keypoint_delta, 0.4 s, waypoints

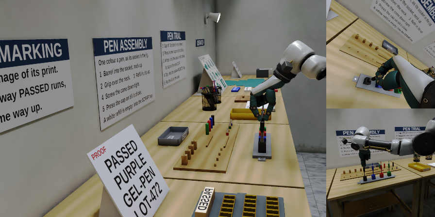R 311 262 1082, 1 100 0, -88 1 47, 2, tips 15 36 124, 24 53 125, 6 53 125, -10 42 56, -22 42 51. Base. Camera 394, -1 20 98, 100 5 0

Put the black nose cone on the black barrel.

R500501499485500495513500507t502510497i499494498m500496497r500499501l501499501 B500500500
